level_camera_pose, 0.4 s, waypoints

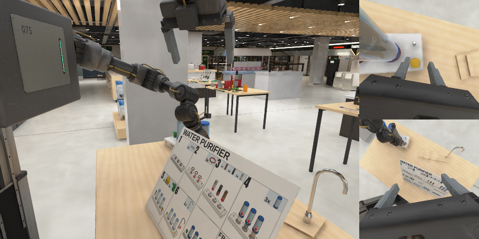R 46 -7 487, 22 86 46, 91 0 -42, 110. L 123 392 931, 46 87 16, 32 1 -95, 47. Base. Camera 480, 0 26 97, 100 0 0
R512498372522586546591500458110 L531598483546587516532501405047 B500500500

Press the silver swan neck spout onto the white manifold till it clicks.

L536581470545589504505502400040
